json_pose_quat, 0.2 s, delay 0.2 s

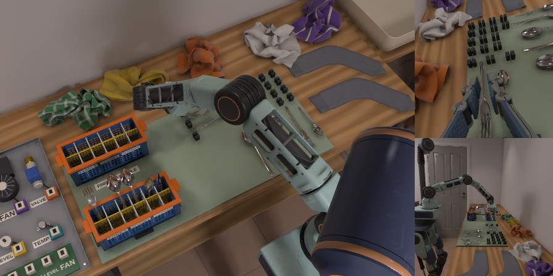R 629 18 953, 8 -78 -62, -100 -9 -2, 16. Base. Camera -107 456 2134, 44 -27 -86, -49 -87 2
{"arm": {"position": [0.629, 0.018, 0.953], "rotation": [0.288, 0.660, -0.612, 0.327], "gripper": 0.016}, "base": [0.000, 0.000, 0.000]}

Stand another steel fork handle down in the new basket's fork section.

{"arm": {"position": [0.649, 0.000, 0.927], "rotation": [0.301, 0.639, -0.642, 0.299]}}
